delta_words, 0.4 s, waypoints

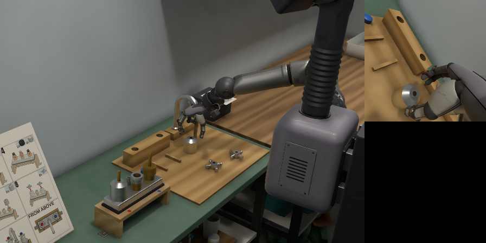R 91 851 1627, 0 100 0, -92 0 38, 55, tips 13 5 105, 20 73 106, 5 73 106, -8 34 55. Base. Camera 928, 3 45 89, 100 -7 0

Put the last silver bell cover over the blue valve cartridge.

R down 34 away 1 ccw 1 tipleft 1 open 1t500500500i500500500m500500500r500500499 B500500500
